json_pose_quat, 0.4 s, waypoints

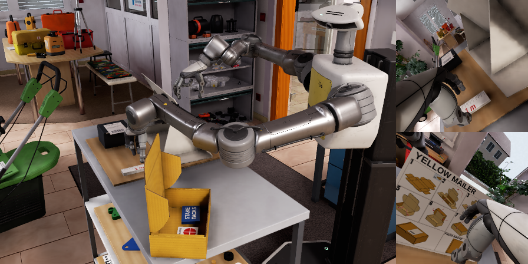R 576 -236 207, 7 1 -100, 99 14 7, 74, tips 11 6 134, 26 97 136, 7 96 135, -11 43 71. L 766 52 74, 0 -2 -100, -43 90 -1, 53, tips 13 -16 134, 26 -86 135, 6 -85 135, -11 -44 72. Base. Camera 572 1304 692, -2 -92 -39, -100 3 -2
{"right": {"position": [0.576, -0.236, 0.207], "rotation": [0.023, 0.655, 0.755, 0.025], "gripper": 0.074, "thumb": [0.011, 0.006, 0.134], "index": [0.026, 0.097, 0.136], "middle": [0.007, 0.096, 0.135], "ring": [-0.011, 0.043, 0.071]}, "left": {"position": [0.766, 0.052, 0.074], "rotation": [0.003, 0.218, -0.976, 0.007], "gripper": 0.053, "thumb": [0.013, -0.016, 0.134], "index": [0.026, -0.086, 0.135], "middle": [0.006, -0.085, 0.135], "ring": [-0.011, -0.044, 0.072]}, "base": [0.000, 0.000, 0.000]}

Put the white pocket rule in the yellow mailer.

{"right": {"position": [0.576, -0.235, 0.207], "thumb": [0.012, 0.006, 0.134], "ring": [-0.011, 0.044, 0.071]}, "left": {"position": [0.773, 0.051, 0.034], "rotation": [-0.005, 0.226, -0.974, 0.009], "index": [0.025, -0.086, 0.136], "ring": [-0.011, -0.043, 0.071]}}
